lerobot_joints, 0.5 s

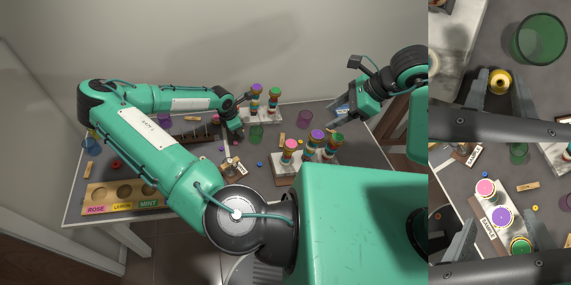R joints 117 33 -105 124 -74 48 6, 440 15 270, 6 49 -87, 99 -13 0, 61. L joints 100 59 -126 111 94 -42 158, 545 271 37, 15 -35 -93, -92 -38 0, 28. Torso joints 633. Base. Camera -59 250 788, 57 13 -81, 15 -99 -4
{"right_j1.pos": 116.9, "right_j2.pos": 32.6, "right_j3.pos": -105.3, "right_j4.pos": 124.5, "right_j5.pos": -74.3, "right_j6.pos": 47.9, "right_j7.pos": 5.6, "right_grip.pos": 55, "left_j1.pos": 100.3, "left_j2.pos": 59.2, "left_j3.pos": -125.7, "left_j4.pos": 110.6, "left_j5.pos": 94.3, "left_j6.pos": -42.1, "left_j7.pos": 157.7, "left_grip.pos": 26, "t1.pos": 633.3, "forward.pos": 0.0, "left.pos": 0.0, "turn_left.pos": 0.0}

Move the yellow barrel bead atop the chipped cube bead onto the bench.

{"right_j1.pos": 116.9, "right_j2.pos": 32.6, "right_j3.pos": -105.3, "right_j4.pos": 124.5, "right_j5.pos": -74.3, "right_j6.pos": 47.8, "right_j7.pos": 5.6, "right_grip.pos": 55, "left_j1.pos": 97.8, "left_j2.pos": 58.3, "left_j3.pos": -125.8, "left_j4.pos": 109.2, "left_j5.pos": 93.1, "left_j6.pos": -40.1, "left_j7.pos": 157.5, "left_grip.pos": 15, "t1.pos": 633.3, "forward.pos": 0.0, "left.pos": -0.1, "turn_left.pos": 0.0}
